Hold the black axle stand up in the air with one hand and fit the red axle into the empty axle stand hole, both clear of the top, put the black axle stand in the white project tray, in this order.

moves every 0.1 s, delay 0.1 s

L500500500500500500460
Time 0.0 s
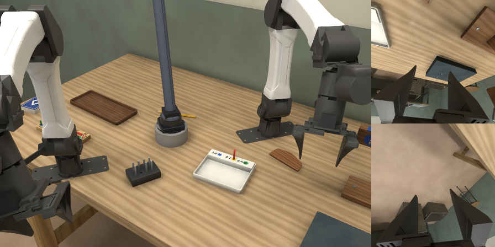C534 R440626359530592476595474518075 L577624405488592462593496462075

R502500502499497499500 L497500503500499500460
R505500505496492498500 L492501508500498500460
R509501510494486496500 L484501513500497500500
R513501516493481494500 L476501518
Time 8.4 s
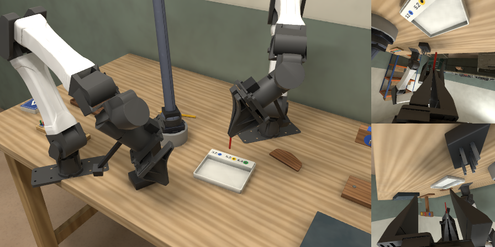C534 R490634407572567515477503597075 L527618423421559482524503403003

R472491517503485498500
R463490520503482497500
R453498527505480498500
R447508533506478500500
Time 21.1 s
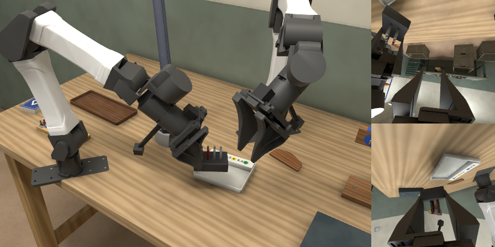C534 R512630416575566497502502600050 L533606388437567462550499414048

R529512527502528493500 L516501494
R523512518502525493500
R518509510501518494500 L505500496500499498500
R514505505500511495500
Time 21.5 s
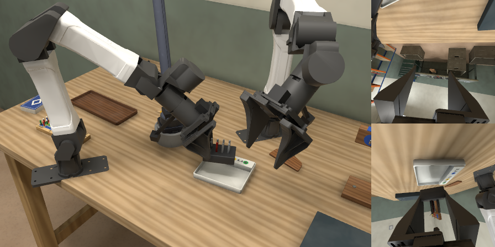C534 R518636430573567485520500598050 L538606386440570460556501417075

R511501502
R510497500 L504500497
hold
hold
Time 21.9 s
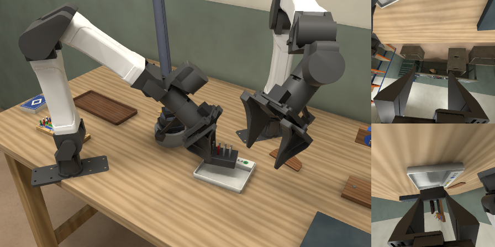C534 R520639432572566480527500596050 L539606386440570460556501417075

R509499497499503496500 L504500497
R511504494499504495500
R513509493
R513514492500505495500
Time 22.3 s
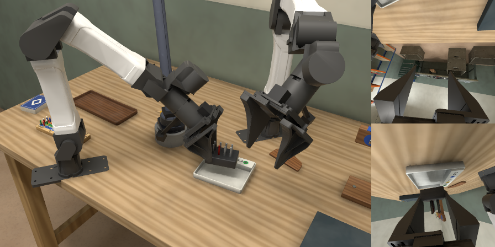C534 R520639431572566479528500596050 L539606386441570460556501417075

R511519493
R510521493
R507519493499504496500
R505515494499503497500
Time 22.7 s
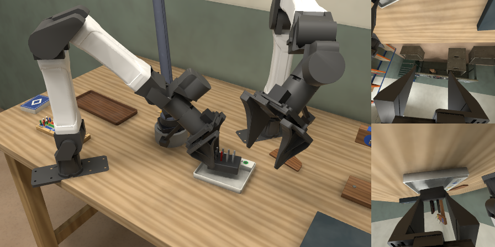C534 R522644431572565478530499595050 L539606386441570460556501417075

R504509495
R504505495499503497500
hold
hold
